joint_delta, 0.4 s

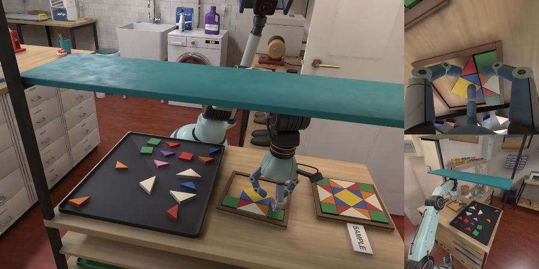R joints 41 38 41 10 92 71, 504 -381 33, -1 3 -100, -36 -93 -3, 38, tips 0 -27 133, 24 13 133, -23 13 133. Torso joints 50. Base. Camera 776 -973 547, -59 66 -47, 73 69 4

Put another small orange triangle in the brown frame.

R541361749506395296501t500500500i500500500m501499500 B500500500
